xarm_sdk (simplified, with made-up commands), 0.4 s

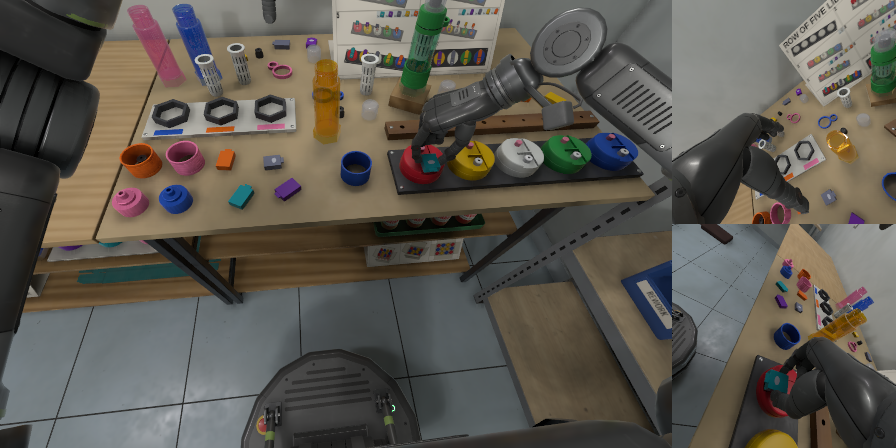R 496 -226 862, 0 0 -100, 23 97 0, 13, tips 16 27 124, 16 67 125, 7 44 63, -10 42 56, -22 42 51. L 604 26 1077, 0 0 -100, -100 0 0, 96, tips 15 12 123, 21 -106 124, 4 -106 125, -13 -107 122, -28 -104 102. Base. Camera 160 -10 1232, 50 -7 -86, -10 -99 2
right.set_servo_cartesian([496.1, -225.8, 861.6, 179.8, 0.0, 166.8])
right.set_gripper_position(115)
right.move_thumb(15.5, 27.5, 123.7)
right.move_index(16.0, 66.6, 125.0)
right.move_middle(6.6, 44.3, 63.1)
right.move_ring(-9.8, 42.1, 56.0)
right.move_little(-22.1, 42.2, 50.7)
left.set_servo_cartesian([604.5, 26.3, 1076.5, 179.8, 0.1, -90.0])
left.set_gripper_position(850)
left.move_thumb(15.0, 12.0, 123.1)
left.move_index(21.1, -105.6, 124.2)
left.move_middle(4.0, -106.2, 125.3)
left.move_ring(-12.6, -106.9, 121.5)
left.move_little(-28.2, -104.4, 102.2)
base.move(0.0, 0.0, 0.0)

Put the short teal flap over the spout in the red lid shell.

right.set_servo_cartesian([498.0, -226.0, 856.5, 179.8, 0.0, 166.8])
right.set_gripper_position(0)
right.move_thumb(16.5, 37.5, 121.7)
right.move_index(17.0, 56.6, 123.0)
right.move_middle(6.6, 44.4, 63.0)
right.move_ring(-9.8, 42.3, 55.9)
right.move_little(-21.8, 42.2, 50.6)
left.set_servo_cartesian([604.1, 26.0, 1077.3, 179.9, 0.1, -90.0])
base.move(0.0, -0.2, 0.0)
